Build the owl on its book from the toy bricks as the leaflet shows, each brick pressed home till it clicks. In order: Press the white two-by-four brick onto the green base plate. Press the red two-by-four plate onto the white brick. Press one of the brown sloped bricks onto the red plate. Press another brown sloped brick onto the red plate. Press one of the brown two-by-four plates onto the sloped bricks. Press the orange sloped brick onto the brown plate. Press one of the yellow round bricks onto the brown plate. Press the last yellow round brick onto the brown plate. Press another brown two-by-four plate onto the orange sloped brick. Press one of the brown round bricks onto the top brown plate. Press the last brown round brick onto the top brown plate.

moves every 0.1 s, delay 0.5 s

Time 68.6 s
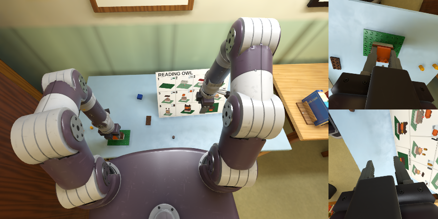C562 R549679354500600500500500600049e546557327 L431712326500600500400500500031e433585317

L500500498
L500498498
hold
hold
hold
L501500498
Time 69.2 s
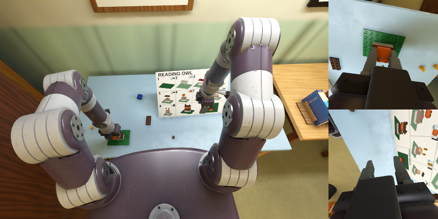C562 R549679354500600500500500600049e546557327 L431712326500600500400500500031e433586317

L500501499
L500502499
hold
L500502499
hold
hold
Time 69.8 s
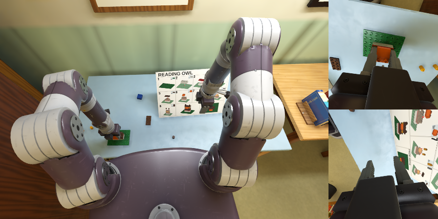C562 R549679354500600500500500600049e546557327 L431712326500600500400500500031e433586317

L500499499
L500497499
L500497500
hold
L500499499
L500500500
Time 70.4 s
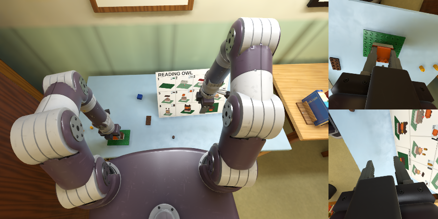C562 R549679354500600500500500600049e546557327 L431712326500600500400500500031e433586317

L500501499
L500502499
hold
L500500499
hold
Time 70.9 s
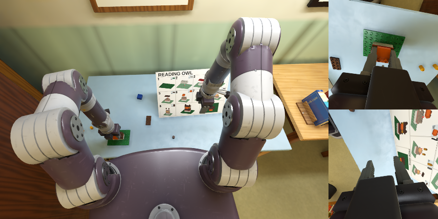C562 R549678354500600500500500600049e546557327 L431712326500600500400500500031e433585317

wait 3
L500500499
L500501499
hold
hold
L500503499
L500506499
hold
hold
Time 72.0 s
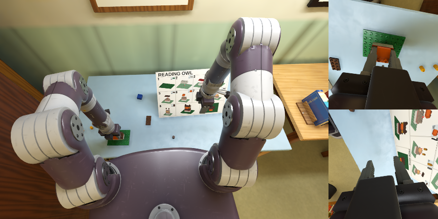C562 R549679354500600500500500600049e546557327 L431713326500600500400500500031e433586317

L500502499
L500501499
L500500499
hold
hold
L500500499500500500518
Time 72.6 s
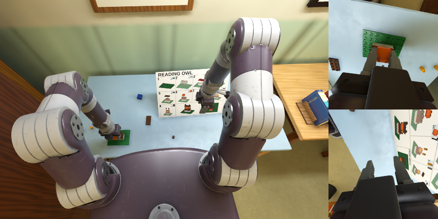C561 R549679354500600500500500600049e546557327 L431713326500600500400500500031e433587317

hold
hold
hold
L500491499
L500476499500501500500
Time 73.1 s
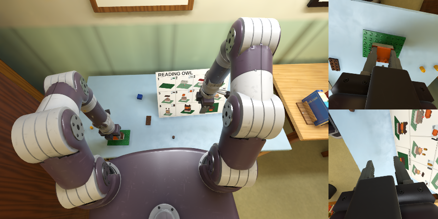C562 R549678354500600500500500600049e546557327 L431713326500600500400500500047e433587317

L495472502500511500500
L486478506500528500500
L480490509499540500500
L478500510499544501500
L477505510500545501500
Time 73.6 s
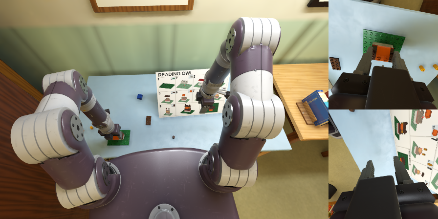C562 R549679354500600500500500600049e546557326 L431709326500600500400500501049e433582317

L478506509500545500500
L478506509500544500500
L478506510500544501500
L480505509500540501500
L483505508500534500500
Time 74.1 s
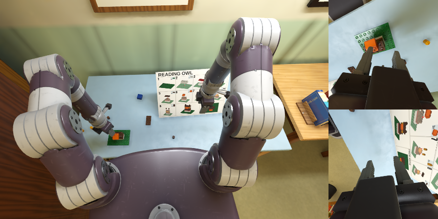C562 R549679354500600500500500600049e547557326 L420705331500600500430500572049e425578322

L485504507501529500500
L487503507501528501500
L486503507500529501500
L485504506500530501500
L483504507500534501500
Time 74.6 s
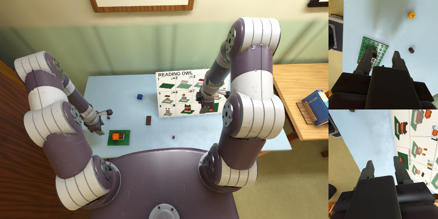C562 R549679354500600500500500600049e547557326 L409708337501600500497500600049e414581328

L481505509500540501500
L479505510500543501500
L478505510500544501500
L478507510500544501500
L478510510500545501500
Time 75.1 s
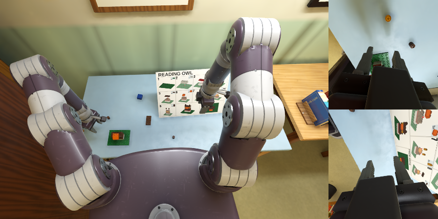C562 R549678354500600500500500600049e547557326 L402710341500600500549500587049e409585328

L482514508500537500500
L489518505500524500500
L495515502501511501500
L499507500501504501500
hold
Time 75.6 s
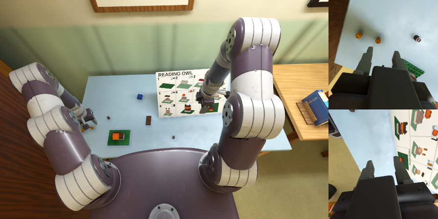C562 R549678354500600500500500600049e547557326 L390715347500600500597500523049e404592327

hold
hold
hold
hold
L501498500
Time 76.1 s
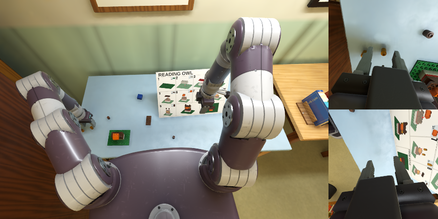C562 R549678354500600500500500600049e547557326 L387721348500600500600500499049e402599327

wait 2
L500499499
hold
L501503499500500500489
L502510500
L502514500
L502514500
L501510500
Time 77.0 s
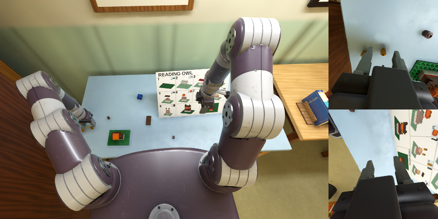C562 R549678354500600500500500600049e547557326 L387721348500600500600500500049e402599327

hold
hold
hold
L501499499500500500462
hold
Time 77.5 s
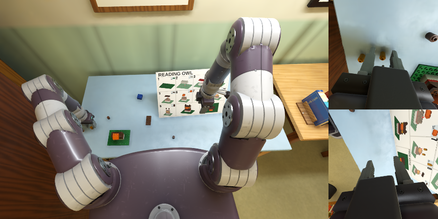C562 R549678354500600500500500600049e547557326 L388727349500600500600500500038e403605327

hold
L500499499
L500490499
L501474499
L512463495500510500500
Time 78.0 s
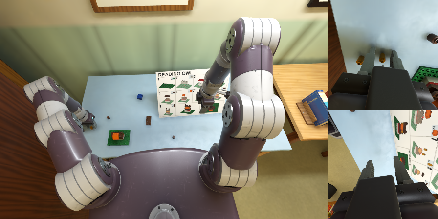C562 R549678354500600500500500600049e547557326 L388728349500600500600500500018e402605327

L532462487500527500500
L548468482500539500500
L556476478499545500500
L558482477499548500500
L558484477499550499500
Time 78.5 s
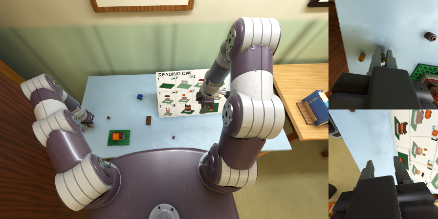C562 R549679353500600500500500600049e547557326 L388721348500600500600500498014e404596327

L558485476499549500500
L559487474499548500500
L551493478499543500500
Re500500499 L537503485499532499500e530505511
L522509491500519499500
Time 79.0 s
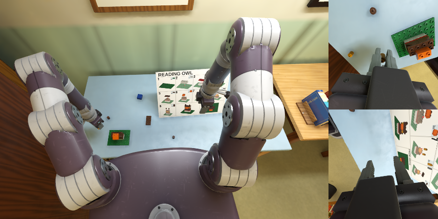C562 R549679354500600500500500600049e546557326 L414706338500600501570501428014e420579330

L509508496501508499500
L502505498
hold
hold
hold
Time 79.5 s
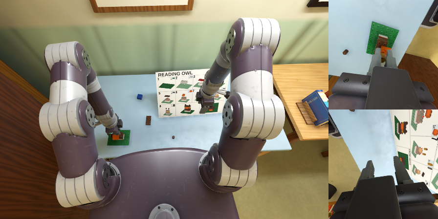C562 R549679354500600500500500600049e546558326 L438704328499600500504500400014e438578334

L501501500
L501504501
L500507500
L500510499
L499510499
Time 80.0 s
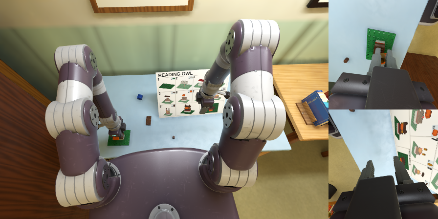C562 R549679354500600500500500600049e546558326 L440706328500600500500500400014e439579335

L498508499500500500500
L498507499
L499506499
hold
hold
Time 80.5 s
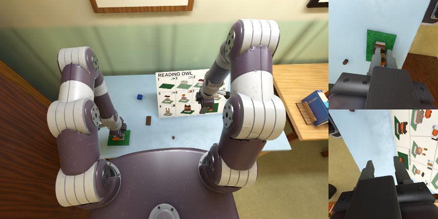C562 R549679354500600500500500600049e546558326 L440711328500600500500500400014e439584336

L500500500
L500498500
hold
L500498500
hold
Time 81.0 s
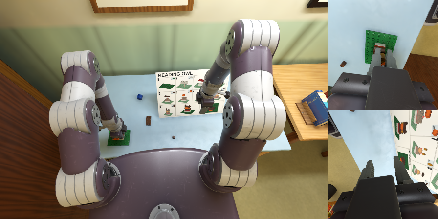C562 R549679354500600500500500600049e546558326 L439713328500600500500500400014e438586337

L500500499
L500502499
L500503499
hold
hold
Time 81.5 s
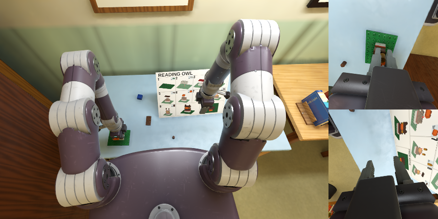C562 R549679354500600500500500600049e546558326 L439712328500600500500500400014e438586336

L500502499
L500504499
hold
hold
L500501499
